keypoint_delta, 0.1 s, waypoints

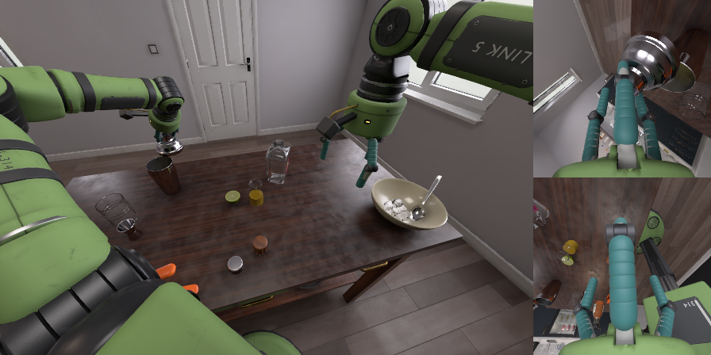R 176 240 296, 0 100 0, 86 0 -51, 102. L -364 308 569, -52 71 47, 53 70 -48, 47. Camera 545, 0 67 74, 100 0 0

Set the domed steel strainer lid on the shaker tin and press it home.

R500500500 L487503501478471520520526482
